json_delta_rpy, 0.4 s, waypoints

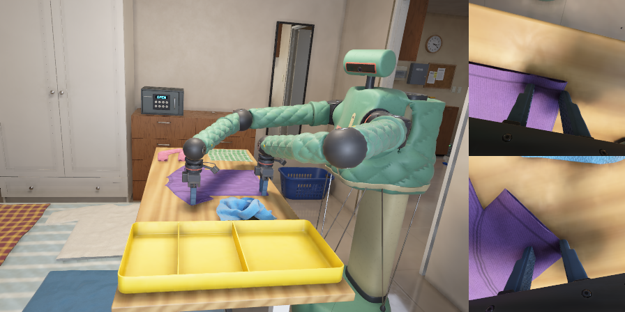R 868 228 14, 0 0 -100, -1 100 0, 36. L 559 138 14, 1 -1 -100, 0 100 -1, 36. Base. Camera 916 1414 546, -16 -95 -28, -99 15 7

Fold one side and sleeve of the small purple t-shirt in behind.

{"right": {"position": {"x": 0.3, "y": -3.3, "z": -3.0}, "rotation": {"roll": -0.1, "pitch": 0.2, "yaw": 0.0}, "grip": 0.28}, "left": {"position": {"x": 0.9, "y": -3.1, "z": -2.4}, "rotation": {"roll": 0.6, "pitch": 0.4, "yaw": 0.0}, "grip": 0.28}}
